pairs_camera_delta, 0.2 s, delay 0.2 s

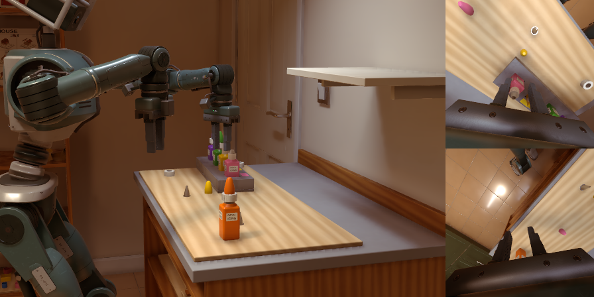R -162 -5 1450, 0 98 18, 37 -17 91, 33. L -3 -8 1780, 0 98 18, -68 -13 72, 36. Base. Camera 1320, 0 -98 -18

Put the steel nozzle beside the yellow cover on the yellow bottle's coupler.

R: position x=+0 y=+0 z=+0 | L: position x=-66 y=+51 z=-38 rotation rx=+0.0 ry=+10.7 rz=+2.3 grip=+1 | base forward=+0 left=+0 turn_left=+0.0
